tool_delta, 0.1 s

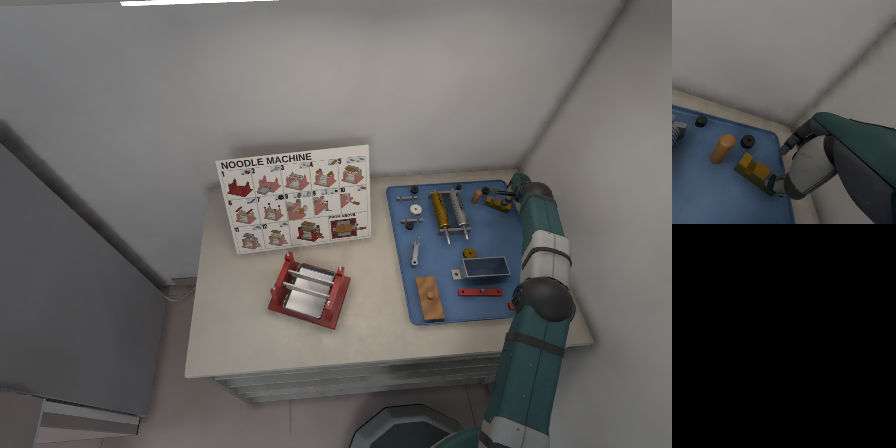R 543 939 691, -2 99 16, 46 -13 88, 22, tips 15 21 124, 15 72 125, 6 44 74. Base. Camera 1012, 0 85 53, 100 0 0

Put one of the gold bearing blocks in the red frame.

R503501514499499498501t500500500i500500500m500499499 B500500500
